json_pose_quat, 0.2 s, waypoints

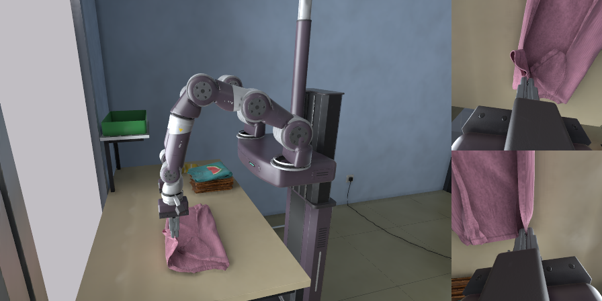R 441 -155 42, 0 0 -100, 100 0 0, 5. L 451 136 92, 1 0 -100, -100 0 -1, 3. Base. Camera 498 962 639, -25 -92 -30, -96 26 0
{"right": {"position": [0.441, -0.155, 0.042], "rotation": [0.001, -0.707, -0.707, 0.000], "gripper": 0.005}, "left": {"position": [0.451, 0.136, 0.092], "rotation": [0.004, -0.708, 0.707, -0.002], "gripper": 0.003}, "base": [0.000, 0.000, 0.000]}

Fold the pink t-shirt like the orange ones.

{"right": {"position": [0.433, -0.155, 0.042], "gripper": 0.007}, "left": {"position": [0.423, 0.136, 0.090], "rotation": [0.002, -0.708, 0.707, 0.000], "gripper": 0.001}}
